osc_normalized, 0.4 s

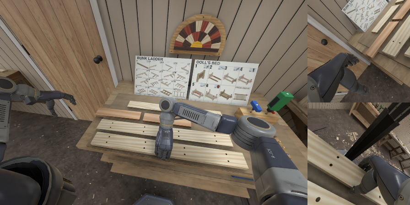R 360 -2 860, -1 2 -100, -100 -5 0, 63, tips 14 1 125, 20 79 125, 3 79 125, -13 79 121, -27 76 109. L 435 564 974, 1 0 -100, -95 32 -1, 86, tips 15 4 124, 21 -97 125, 4 -98 126, -13 -98 122, -27 -96 106. Base. Head 10 44. Camera 115 17 1418, 71 13 -69, 18 -98 0

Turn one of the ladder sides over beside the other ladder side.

[-0.003, -0.003, -0.070, -0.004, 0.005, -0.002, 0.00, 0.000, 0.000, 0.000, 0.000, 0.000, 0.000, 0.000, 0.000, 0.000, 0.000, 0.000, 0.000, 0.000, 0.000, 0.000, 0.000, 0.000, 0.000, 0.000, 0.000, 0.000, -0.80, 0.000, 0.000, 0.000, 0.000, 0.000, 0.000, 0.000, 0.000, 0.000, 0.000, 0.000, 0.000, 0.000, 0.000, 0.000, 0.000, 0.000, 0.000, 0.000, 0.000]
